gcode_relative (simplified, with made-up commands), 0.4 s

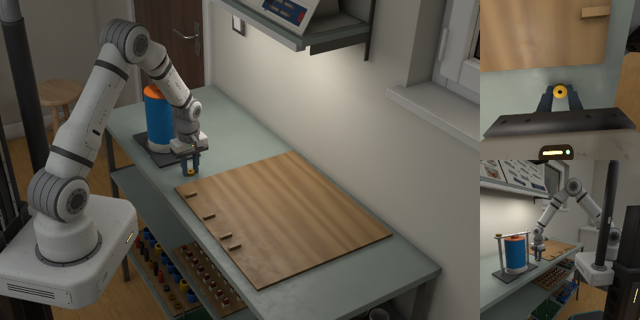R 219 488 16, 0 1 -100, -71 -70 -1, 27. Base. Camera 764 -1030 1099, -20 81 -54, 97 25 0

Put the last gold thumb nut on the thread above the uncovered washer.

G91 G1 X0.2 Y0.2 Z29.0 A0.0 B0.0 C0.0 S0.0
